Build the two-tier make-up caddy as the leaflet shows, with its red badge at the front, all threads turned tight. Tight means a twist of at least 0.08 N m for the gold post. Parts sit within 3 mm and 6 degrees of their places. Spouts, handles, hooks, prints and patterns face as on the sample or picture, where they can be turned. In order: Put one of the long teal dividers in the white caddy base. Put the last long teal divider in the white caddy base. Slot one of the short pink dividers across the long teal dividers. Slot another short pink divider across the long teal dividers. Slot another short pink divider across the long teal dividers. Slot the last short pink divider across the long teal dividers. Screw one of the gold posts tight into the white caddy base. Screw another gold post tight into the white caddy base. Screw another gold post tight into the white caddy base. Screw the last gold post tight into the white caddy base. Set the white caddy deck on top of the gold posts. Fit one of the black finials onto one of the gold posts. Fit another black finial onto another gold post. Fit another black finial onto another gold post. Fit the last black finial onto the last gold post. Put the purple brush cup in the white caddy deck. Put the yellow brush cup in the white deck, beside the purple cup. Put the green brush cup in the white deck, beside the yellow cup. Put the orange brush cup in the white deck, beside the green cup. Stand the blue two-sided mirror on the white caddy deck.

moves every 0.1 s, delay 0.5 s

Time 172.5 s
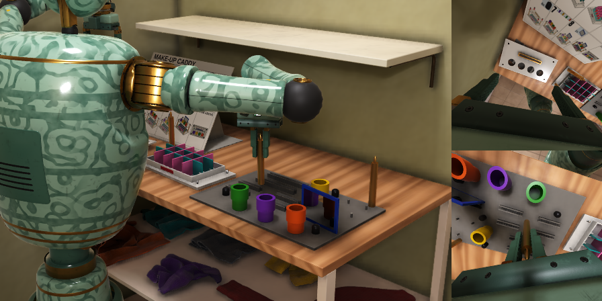C519 R516635640502600496403503526017e535580571 L397590766500600500588500452110e343549720

R460505522502483501500
R462506520501483501500
R466507517501485501500
R475505513501489501500
R483503508501493501500
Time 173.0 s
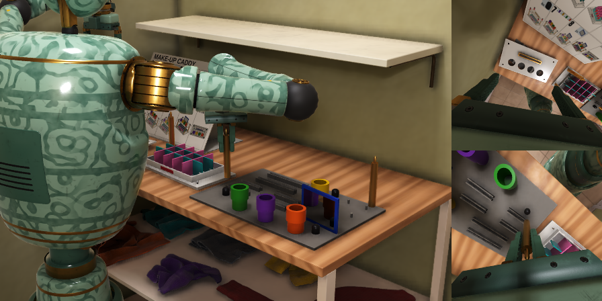C519 R494636654502600499400502491017e536586594 L397590766500600500588500452110e343549720

R492501504500496500500
hold
R500499500
hold
R500500499
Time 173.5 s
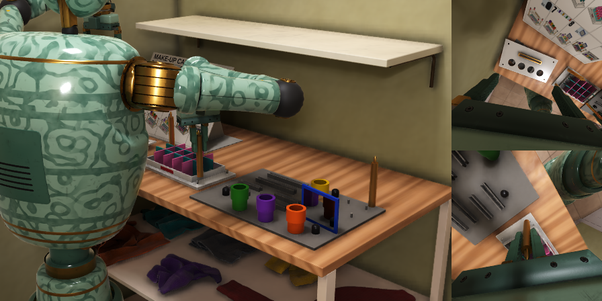C519 R477639664501600501407501464017e531590615 L397590766500600500588500452110e343549720

R500501499
R500503499500500501500
R500504500
R500504500
R500504499
R500504499
R500504500
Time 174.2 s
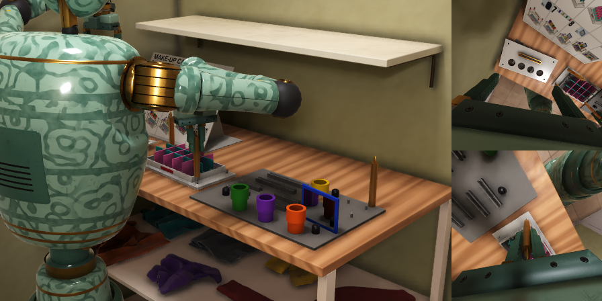C519 R476640665501600501407501462017e530591617 L397590766500600500588500452110e343549720

R500504500
R499504500
R499504500
hold
R500499500
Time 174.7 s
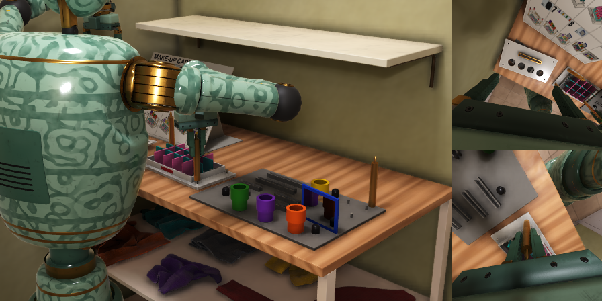C519 R476643665500600500407500462017e530593617 L397590766500600500588500452110e343549720

hold
hold
hold
hold
hold
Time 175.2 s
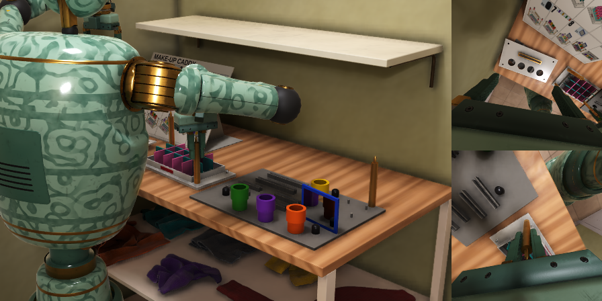C519 R476644665500600500407500462017e529594616 L397590766500600500588500452110e343549720

R500499500500525500504
R500499500500550500500
R500499500500558500500
R500499500500559500500
R500499500500559500500
R501499500499559500500
R501500500499558500500
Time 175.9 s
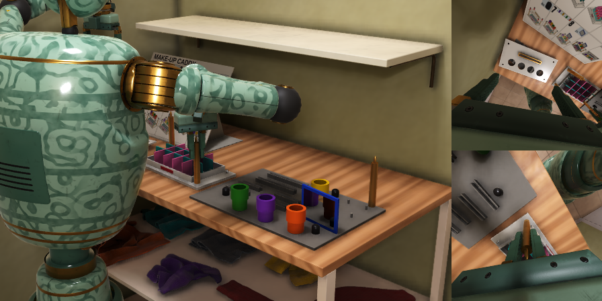C519 R476644665500600500403500476017e530593616 L397590766500600500588500452110e343549720

R501500500500558500500
R501500500500559500500
R501500500500558500500
R501500499500558500500
R501500499499558500500
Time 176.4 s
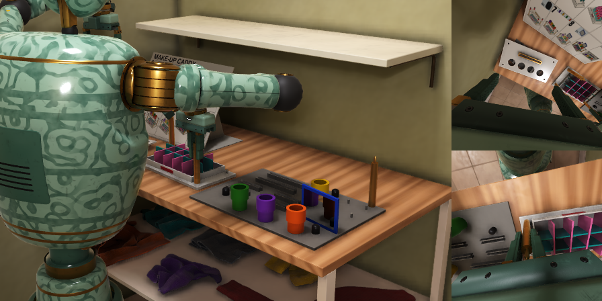C519 R475644665500600500436500577017e530586618 L397590766500600500588500452110e343549720

R501500499499559500500
R501500498500559500500e499492501
R501500498500558500500
R501500498499559500500
R501500498499559500500
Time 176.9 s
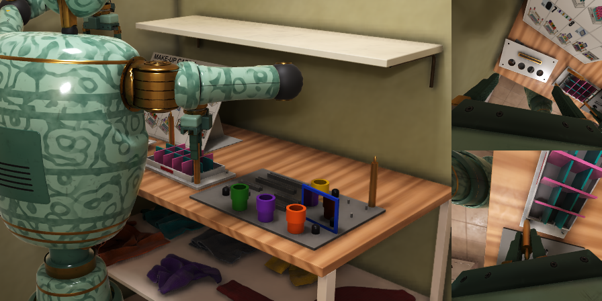C519 R475644665500600501541499591017e531580619 L397590766500600500588500452110e343549720

R500500498500559500500
R500500498500558500500
R500500498499554500500
R500500498499533500500
R500500498500512500500
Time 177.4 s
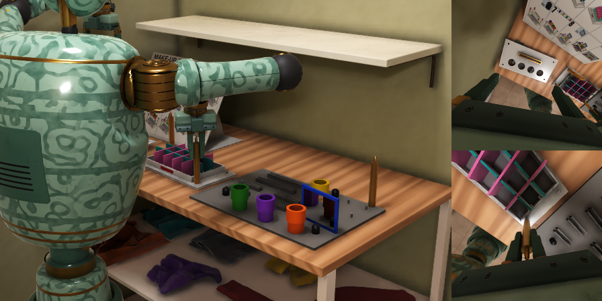C519 R476644665500600501600500504017e530575620 L397590766500600500588500452110e343549720

hold
hold
R500500498499499500510
R500500498499499500507
hold
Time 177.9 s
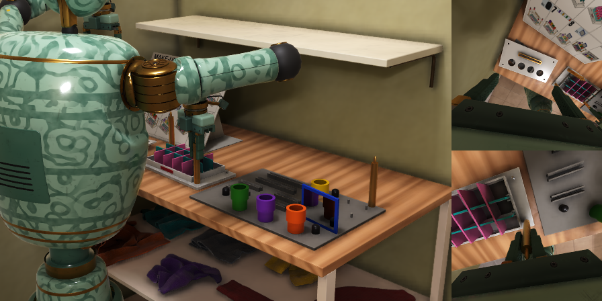C519 R476645665500600501560500420017e529569621 L397590766500600500588500452110e343549720

R499499500
R499499500500496500500
R500499500500475500500
R500500499500453500500
R500500499500443500500
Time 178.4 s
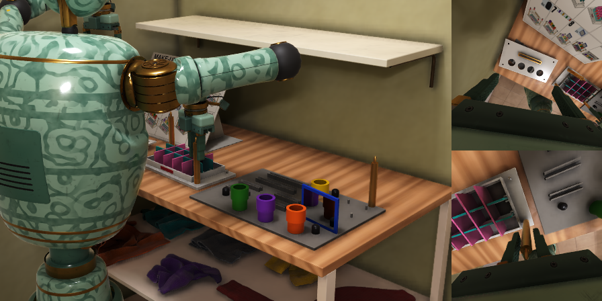C519 R476645665500600500559500419025e529569621 L397590766500600500588500452110e343549720

R499500500500442501500
R500500500500442501500
R500500500500441500500
R500499499500441500500e501514498
R499499499500441500500
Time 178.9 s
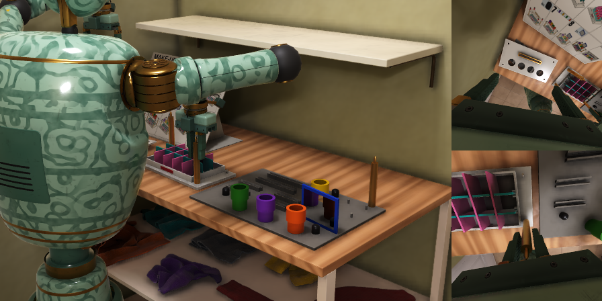C519 R476644665500600500584500446024e530571621 L397590766500600500588500452110e343549720

R500500500501441500500
R500500500501442500500
R500500499500442500500
R500500499500442500500
R500499500500442500500
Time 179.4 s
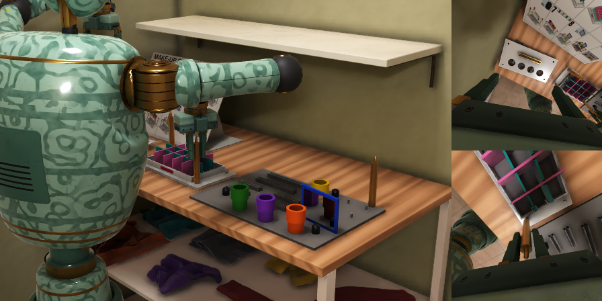C519 R476644665500600499586500552024e530577620 L397590766500600500588500452110e343549720

R499499500500442500500
R499500500500442500500
R500500500500442500500
R500500499500442500500
R500500499500442500500
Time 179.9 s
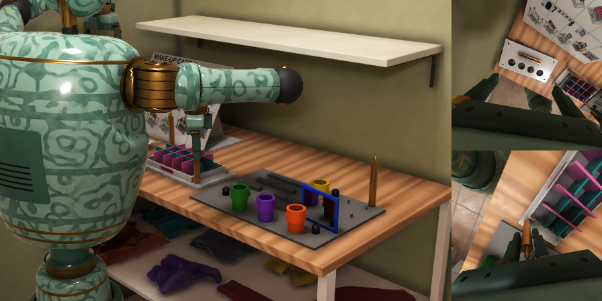C519 R476645665500600500490500600024e531584618 L397590766500600500588500452110e343549720

R500499500500441501500e498515497
R500499500500441501500
R500500499500442500500
R499500500501442500500
R499500500500442500500
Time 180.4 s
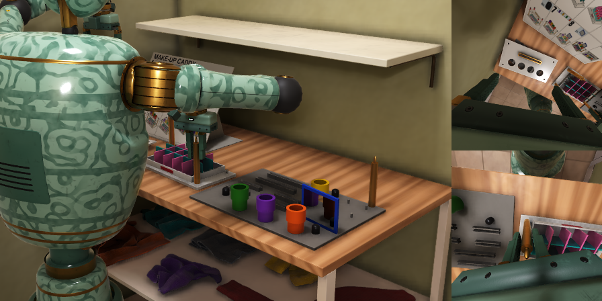C519 R476645665500600500407500536024e530589618 L397590766500600500588500452110e343549720

R500500499500445500487
R500500499500466500500
R500500500500488500500
hold
R500500500500504500500
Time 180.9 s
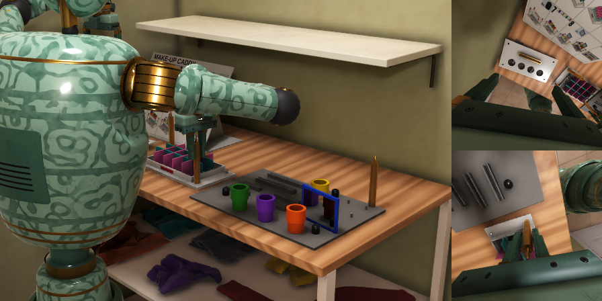C519 R476644665500600500427500432024e529596616 L397590766500600500588500452110e343549720

R500500500500525500500
R500500499500548500500
R500500499500557500500
R500500500500558500500e502490501
R500500500500559500500
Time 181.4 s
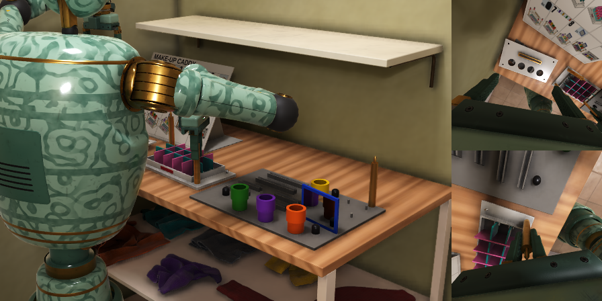C519 R476645665500600500472500404017e528599616 L397590766500600500588500452110e343549720

R500500500500559500500
R500500500500558500500
R500500499500559500500
R500500499499559500500
R500500500499559500500
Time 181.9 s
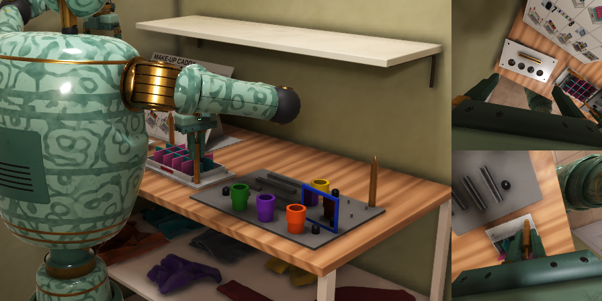C519 R476645665500600500411500455017e529594616 L397590766500600500588500452110e343549720

R500500500500557500500
R501500499500558500500
R501500499499558500500
R501500499499559500500
R501500499500559499500e500493502
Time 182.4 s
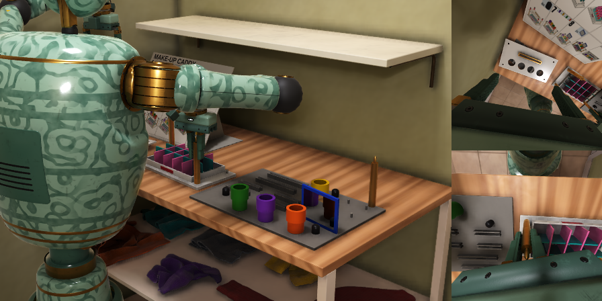C519 R476645665500600500421500561017e530588617 L397590766500600500588500452110e343549720

R501500499499559499500
R501500499499558500500
R500500499500559500500
R500500499500558500500
R501500499500558500500
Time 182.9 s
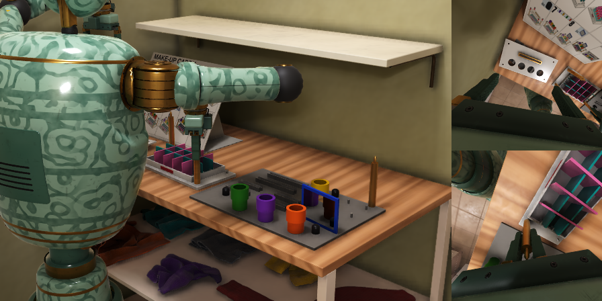C519 R476645665500600500519500598017e531581618 L397590766500600500588500452110e343549720

R500500499500559500500
R500500499500559499500
R500500499499557500500
R500500499500554500500
R500500499500533499500
